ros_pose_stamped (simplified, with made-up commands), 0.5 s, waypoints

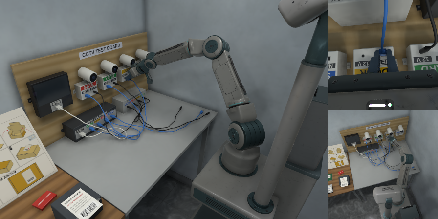R 798 -94 209, 78 2 -62, -3 100 0, 14. Base. Camera -84 785 717, 49 -71 -51, -81 -59 3
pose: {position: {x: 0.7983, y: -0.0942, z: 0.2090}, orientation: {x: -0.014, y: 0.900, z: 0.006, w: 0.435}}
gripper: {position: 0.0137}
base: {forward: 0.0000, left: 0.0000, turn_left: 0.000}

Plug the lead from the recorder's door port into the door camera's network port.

pose: {position: {x: 0.8175, y: -0.0925, z: 0.2092}, orientation: {x: -0.014, y: 0.900, z: 0.005, w: 0.437}}
gripper: {position: 0.0000}
base: {forward: -0.0001, left: 0.0000, turn_left: -0.001}
